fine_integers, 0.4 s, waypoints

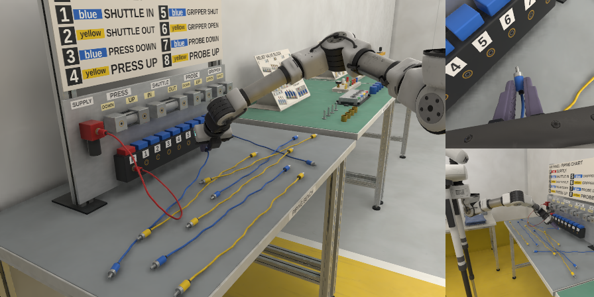R 911 -94 76, 56 -44 -70, -61 -79 0, 14. Base. Camera 231 880 488, 50 -80 -33, -85 -53 -3
91110,-9447,7609,25461,-8653,10587,1356,0,0,0

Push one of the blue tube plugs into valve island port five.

92278,-10294,8384,27407,-4823,11480,0,3,1,0
